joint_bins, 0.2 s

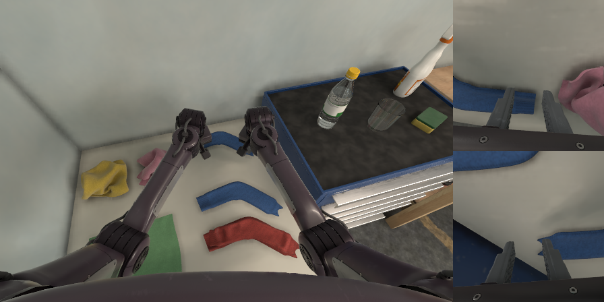R joints 25 -2 -22 72 15 -92 37, 581 -108 881, 12 -8 -99, 51 86 -1, 35. L joints 24 -1 -23 73 14 -87 32, 596 118 879, 20 10 -97, -41 91 0, 35. Torso joints 831. Base. Head 0 54. Camera 129 0 1531, 58 0 -82, 0 -100 0

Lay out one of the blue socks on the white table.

155 116 136 81 124 146 128 81 148 122 137 92 122 146 125 82 128 128 128 128 128 128
